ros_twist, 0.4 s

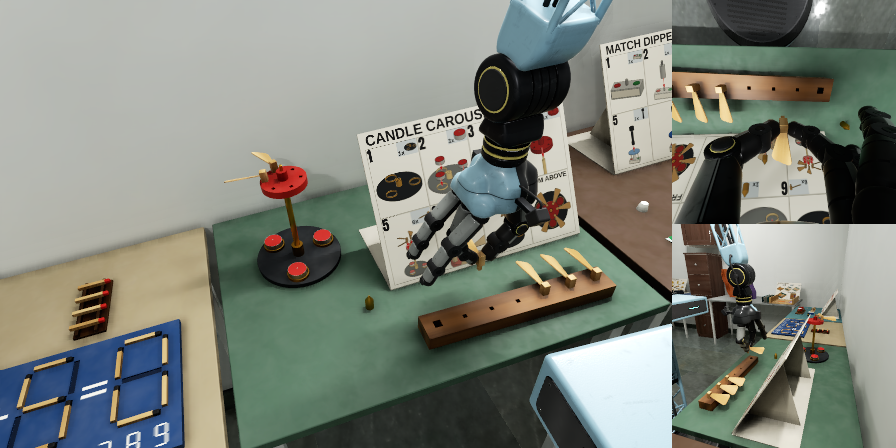R 459 134 141, 0 7 -100, -5 100 7, 6, tips 0 -17 176, 30 104 172, 0 13 178, -30 102 173. Camera -7 419 653, 76 -9 -64, -20 -97 -10

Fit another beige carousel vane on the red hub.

twist: {linear: {x: 0.103, y: 0.216, z: 0.138}, angular: {x: -0.01, y: -0.03, z: -0.40}}
gripper: {position: 0.000}
thumb: {thumb_x: 0.000, thumb_y: 0.000, thumb_z: 0.000}
index: {index_x: 0.000, index_y: -0.003, index_z: 0.001}
middle: {middle_x: 0.000, middle_y: 0.000, middle_z: 0.000}
ring: {ring_x: 0.000, ring_y: -0.010, ring_z: 0.003}
